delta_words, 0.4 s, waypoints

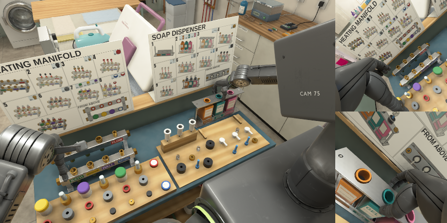R 256 661 799, 2 100 1, -45 0 89, 44, tips 12 12 105, 20 68 105, 5 68 105, -8 34 48, -18 34 44. L -260 462 299, 0 100 0, 45 0 -89, 81, tips 13 10 103, 18 -89 104, 3 -90 105, -11 -90 102, -24 -88 86. Base. Camera 794, 1 69 72, 100 -1 0

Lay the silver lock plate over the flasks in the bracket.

R left 1 down 11 close 15t504537488i498478495m500482495r500500500l500500500 L right 0 tipaway 0 B500500500
